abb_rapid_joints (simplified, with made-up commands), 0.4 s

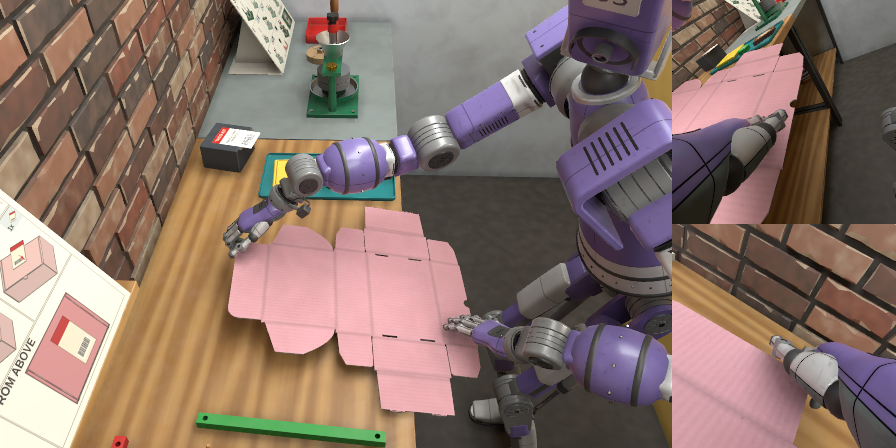R joints 73 -2 -26 45 15 -50 18, 698 -27 831, 5 14 -99, 99 10 6, 0, tips 64 96 80, 23 80 105, 5 84 111, -13 79 106. L joints -24 45 -4 131 48 -42 -36, 202 186 753, 0 -1 -100, -57 82 -1, 30, tips 55 -104 75, 27 -143 97, 4 -154 101, -18 -145 97. Torso joints 453. Base. Camera 482 849 1752, 3 -73 -69, -100 -3 -1
T_ROB_R: MoveAbsJ [72.8,-1.9,-26.4,45.1,14.6,-50.4,18.1], v10, fine, tool0;
T_ROB_R: g_MoveTo 0.0;
T_ROB_R: Set_thumb [64.3,95.7,79.5];
T_ROB_R: Set_index [22.9,80.2,105.0];
T_ROB_R: Set_middle [4.8,84.2,111.1];
T_ROB_R: Set_ring [-13.4,78.6,105.9];
T_ROB_L: MoveAbsJ [-23.8,44.8,-3.7,131.5,48.0,-42.4,-35.8], v10, fine, tool0;
T_ROB_L: g_MoveTo 29.9;
T_ROB_L: Set_thumb [55.3,-103.7,74.5];
T_ROB_L: Set_index [26.9,-143.3,97.1];
T_ROB_L: Set_middle [3.8,-153.8,101.3];
T_ROB_L: Set_ring [-17.7,-144.8,97.0];
Set_torso [452.6];
Set_base [0.0,0.0,0.0];

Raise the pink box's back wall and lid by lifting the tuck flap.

T_ROB_R: MoveAbsJ [73.6,-1.9,-31.3,45.5,15.7,-50.7,22.4], v50, fine, tool0;
T_ROB_R: Set_thumb [64.8,96.2,79.2];
T_ROB_R: Set_index [22.7,80.5,104.5];
T_ROB_R: Set_middle [4.8,84.1,111.0];
T_ROB_R: Set_ring [-13.3,78.4,105.9];
T_ROB_L: MoveAbsJ [-21.2,41.5,-0.7,136.5,47.4,-44.3,-29.2], v150, fine, tool0;
T_ROB_L: g_MoveTo 29.5;
T_ROB_L: Set_thumb [55.1,-103.7,74.6];
T_ROB_L: Set_index [26.9,-142.9,97.5];
T_ROB_L: Set_middle [4.8,-153.8,102.3];
T_ROB_L: Set_ring [-17.5,-144.2,97.8];
Set_base [0.0,-0.1,0.0];
